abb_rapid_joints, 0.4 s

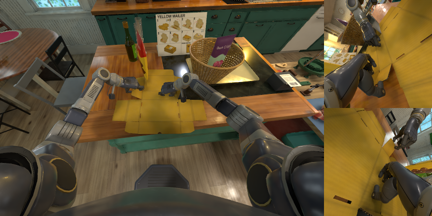R joints 21 56 -73 54 83 -50 -74, 607 -34 0, 30 0 -95, 6 100 2, 14, tips 17 26 106, 17 67 108, 6 43 74, -10 40 66, -22 39 60. L joints 38 52 -59 60 82 -66 -84, 608 171 46, 30 -7 -95, -14 98 -12, 31, tips 16 -15 107, 16 -78 108, 6 -43 74, -10 -40 66, -22 -39 59. Torso joints 639. Base. Head 0 57. Camera 101 2 627, 54 0 -84, 0 -100 0
T_ROB_R: MoveAbsJ [21.0,56.3,-73.4,54.0,83.2,-50.4,-74.4], vmax, fine, tool0;
T_ROB_R: g_MoveTo 14.0;
T_ROB_R: Set_thumb [17.2,26.4,106.5];
T_ROB_R: Set_index [17.2,67.3,107.6];
T_ROB_R: Set_middle [6.1,43.5,74.0];
T_ROB_R: Set_ring [-9.9,40.1,66.2];
T_ROB_R: Set_little [-21.5,39.1,59.8];
T_ROB_L: MoveAbsJ [37.9,52.0,-59.3,60.1,81.8,-65.8,-84.0], vmax, fine, tool0;
T_ROB_L: g_MoveTo 30.7;
T_ROB_L: Set_thumb [16.0,-14.8,107.4];
T_ROB_L: Set_index [15.9,-77.8,107.6];
T_ROB_L: Set_middle [6.4,-43.3,74.3];
T_ROB_L: Set_ring [-9.9,-40.2,66.1];
T_ROB_L: Set_little [-21.7,-38.8,59.1];
Set_torso [639.3];
Set_base [0.0,0.0,0.0];
Set_head [-0.2,57.1];

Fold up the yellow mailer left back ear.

T_ROB_R: MoveAbsJ [20.5,55.9,-73.3,53.0,83.5,-50.1,-75.2], vmax, fine, tool0;
T_ROB_R: g_MoveTo 19.8;
T_ROB_R: Set_thumb [18.1,23.6,109.0];
T_ROB_R: Set_index [16.2,73.2,110.5];
T_ROB_R: Set_middle [6.0,43.5,74.2];
T_ROB_R: Set_little [-21.3,39.1,59.9];
T_ROB_L: MoveAbsJ [38.8,51.3,-56.1,55.2,86.9,-68.6,-92.0], vmax, fine, tool0;
T_ROB_L: g_MoveTo 26.8;
T_ROB_L: Set_thumb [17.0,-18.9,105.4];
T_ROB_L: Set_index [15.8,-77.7,107.6];
T_ROB_L: Set_middle [6.3,-43.4,73.6];
T_ROB_L: Set_ring [-10.0,-40.6,66.5];
T_ROB_L: Set_little [-21.4,-39.5,58.8];
Set_base [0.0,-0.2,-0.1];
Set_head [-0.2,57.0];
